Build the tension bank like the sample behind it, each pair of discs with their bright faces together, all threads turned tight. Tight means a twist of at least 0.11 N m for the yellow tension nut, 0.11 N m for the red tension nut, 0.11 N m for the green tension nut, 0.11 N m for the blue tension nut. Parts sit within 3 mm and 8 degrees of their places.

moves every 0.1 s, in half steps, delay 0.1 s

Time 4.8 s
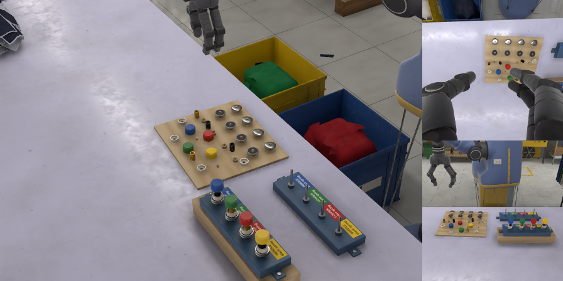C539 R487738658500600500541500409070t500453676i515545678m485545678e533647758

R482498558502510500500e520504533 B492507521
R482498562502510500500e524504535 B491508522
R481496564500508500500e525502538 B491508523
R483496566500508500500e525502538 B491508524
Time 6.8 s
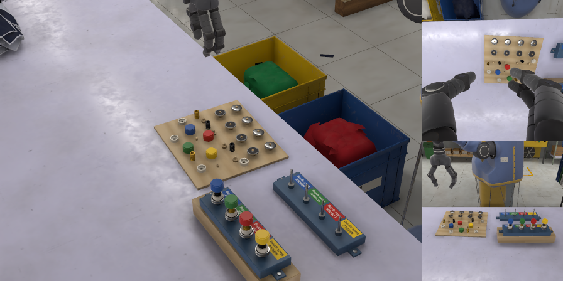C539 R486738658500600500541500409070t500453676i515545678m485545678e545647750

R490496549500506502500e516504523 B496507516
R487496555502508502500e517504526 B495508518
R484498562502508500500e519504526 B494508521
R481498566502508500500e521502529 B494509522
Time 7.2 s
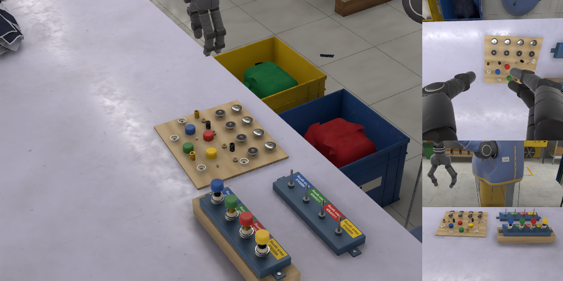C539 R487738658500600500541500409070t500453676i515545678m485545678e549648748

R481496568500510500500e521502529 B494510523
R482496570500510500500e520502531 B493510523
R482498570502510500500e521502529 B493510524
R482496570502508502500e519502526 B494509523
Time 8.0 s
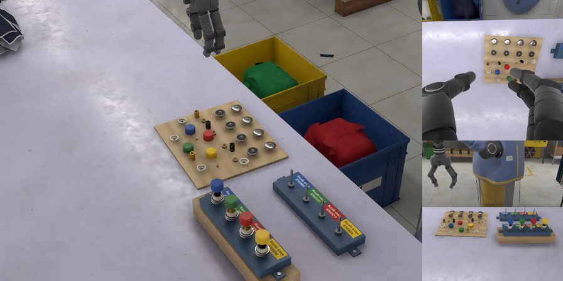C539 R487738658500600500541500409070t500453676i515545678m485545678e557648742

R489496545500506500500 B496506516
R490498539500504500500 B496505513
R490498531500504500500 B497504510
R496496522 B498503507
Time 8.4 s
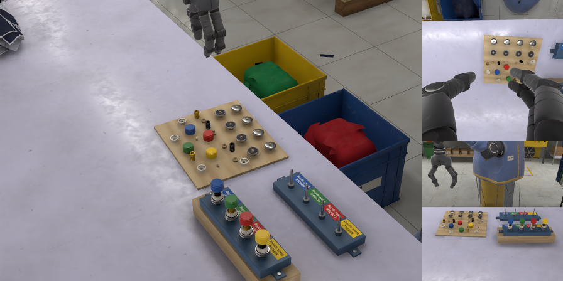C539 R486739657500600500541500409070t500453676i515545678m485545678e559648740

R502494513502502502500 B499502504
R503498505
hold
hold
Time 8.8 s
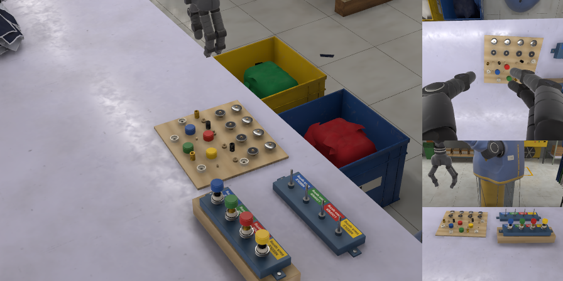C539 R487738657499600501541501409070t500453676i515545678m485545678e560648739

hold
hold
hold
R524496482500492500500t500507500i500493500m500493500e511474486
R548496463500482500500t500512500i500488500m500488500e531438469
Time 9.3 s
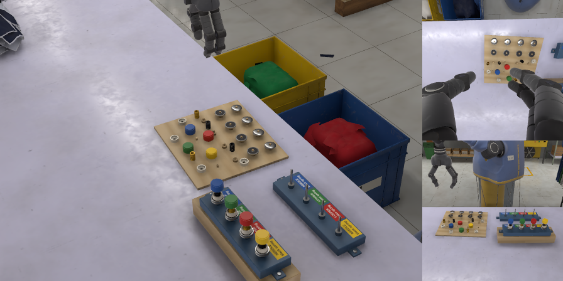C539 R487738657499600501542501409070t500453676i515545678m485545678e561645738

R573494439500472502500t500512500i500488500m500488500e550408453
R593494423498464502500t500512500i500488500m500488500e541426457
R603496414498458500500t500504499i500497499m500497499e516462471
R599506413496456497500t500502500i500498500m500498500e482508486
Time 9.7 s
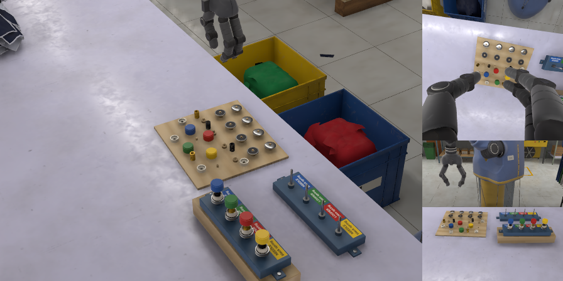C539 R503738643498600502560502420042t500467676i515532678m485532678e569630729

R592532418496452497500t500504499i500497499m500497499e461530490
R582560426496452497500t500512497i500491498m500491498
R569586440498456500500t500501500i500499500m500499500
R554608456498462500500t500506498i500495499m500495499
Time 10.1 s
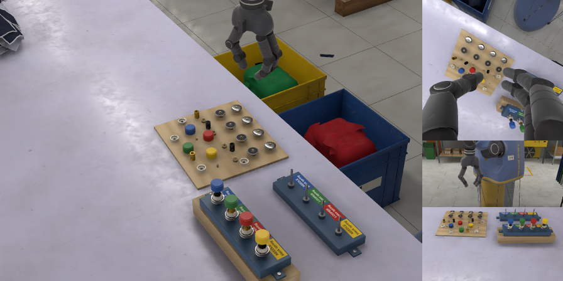C539 R520748627499600501583501444030t500474675i515527677m485527677e561635725

R536620471496468497500t500495502i500502501m500502501
R524622482496474497500
R514610493498480500500t500496502
R509590496498484500500e458550486
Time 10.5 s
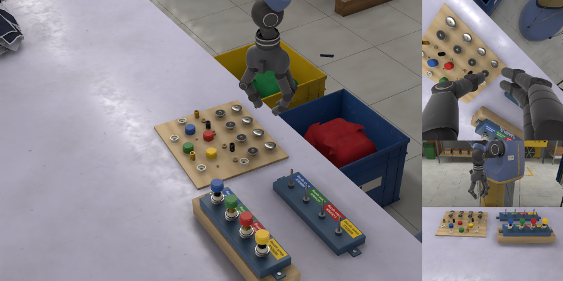C539 R527773621500600501593500464034t500471676i515527677m485527677e548648720

R506564499498490500500i500501501m500501501
R506544499498494502500
R504528501
R502518502
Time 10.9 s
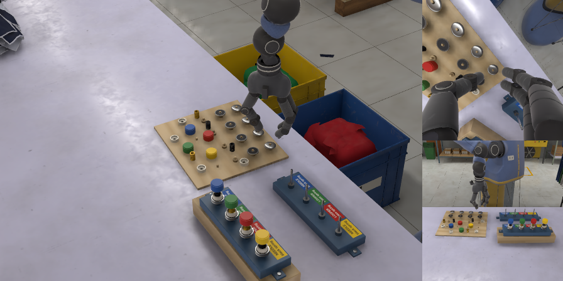C539 R527787621500600500595500470036t500470677i515529678m485529678e543654719

R502508500
R504500501
hold
hold
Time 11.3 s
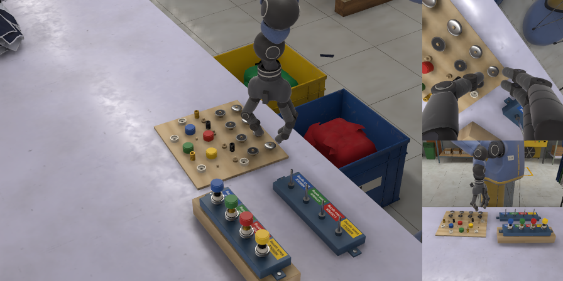C539 R527789621500600500595500470036t500470677i515529678m485529678e542655719

hold
R500514500
R500532498
R502538498
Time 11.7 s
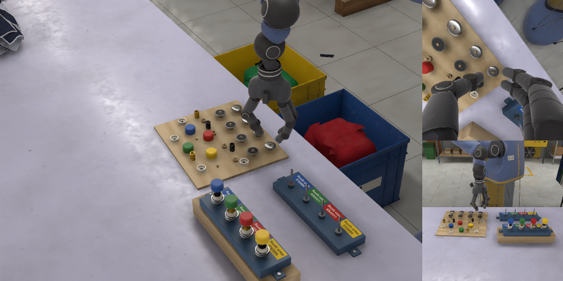C539 R527791621500600500595500470036t500470677i515529678m485529678e541657718

R502532500
R502520500
R504514501
hold
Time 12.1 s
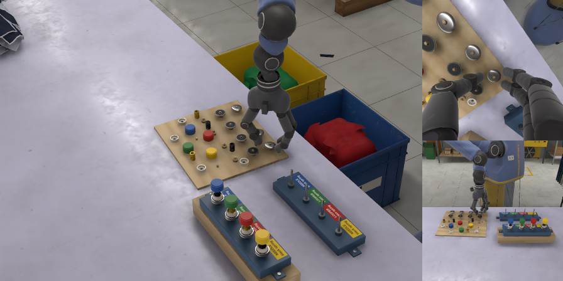C539 R527797621500600500595500470036t500470677i515529678m485529678e538661717

hold
hold
Rt500505500i500494500m500494500
hold
Rt500505500
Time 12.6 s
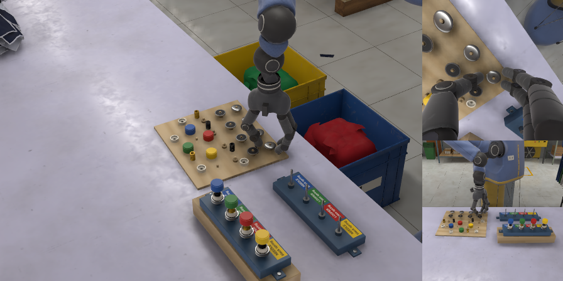C539 R527798621500600500595500470029t500473677i515525678m485525678e538661717

Rt500505500i500494500m500494500
Rt500505500i500494500m500494500
Rt500502500i500494500
Rt500502499i500498499m500498499
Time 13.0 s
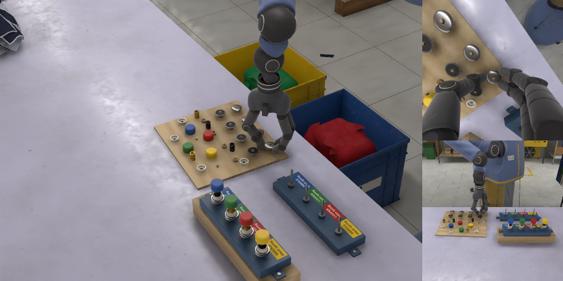C539 R527798621500600500595500470022t500476677i515521679m485521679e538661717

Rt500506498i500496498m500496498
Rt500511496i500494497m500494497
Rt500511496i500493497m500493497
Rt500511496i500492497
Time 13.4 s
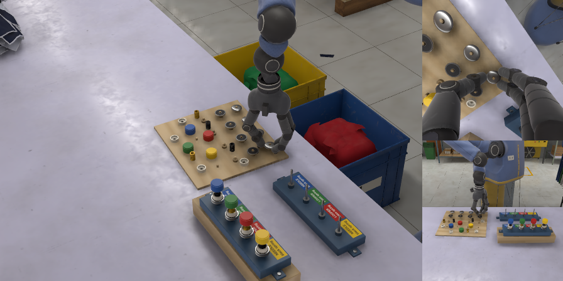C539 R527798621500600500595500470021t500477676i515521678m485520678e538661717

Rm500493498
hold
hold
R504492501
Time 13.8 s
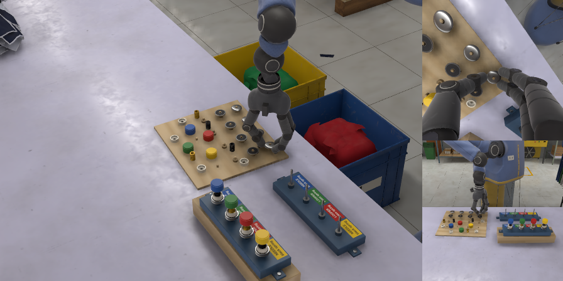C539 R527798621500600500595500470020t500478676i515521678m485520678e538661717

R504484501500498500500
R502468500500490500500
R502448498500482500500
R506420489500474500500e529452498
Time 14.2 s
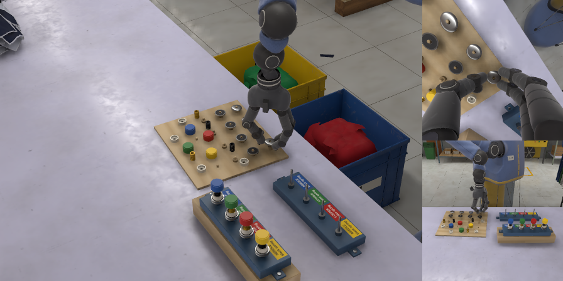C539 R527792621500600500597500477020t500478676i515521678m485520678e541657718

R509398473500468500500e533440488
R515398444500460500500e520444463
R523414417500456500500e500460439
R525448403500454500500e481484423
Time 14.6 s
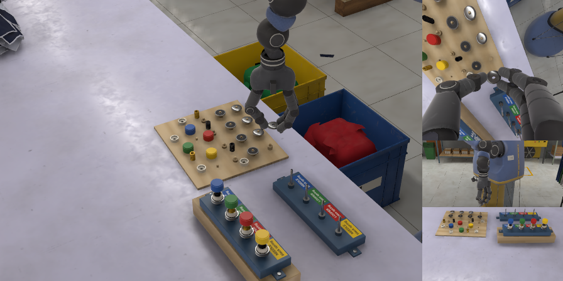C539 R531771607500600500600500508020t500478676i515521678m485520678e545645710

R525478403500456500500e469508420
R523492407498460500500e471506419
R523494413498460500500e484492417
R523492425498464500500
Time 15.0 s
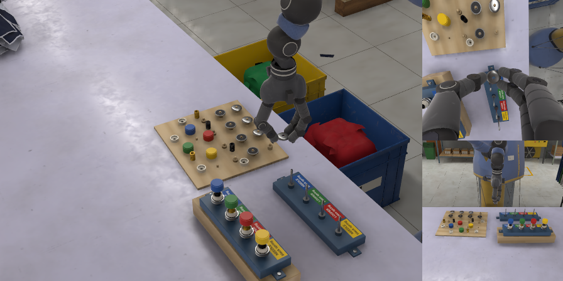C539 R534770589500600501594500534020t500478676i515521678m485520678e541642691

R520496441498470500500
R512496460498480500500
R507496475
R505496487
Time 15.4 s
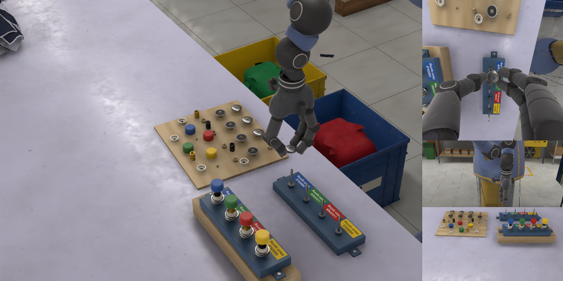C539 R537770579500600501587499549020t500478676i515521678m485520678e542639681

R505496497498500500500
R504498501
hold
hold
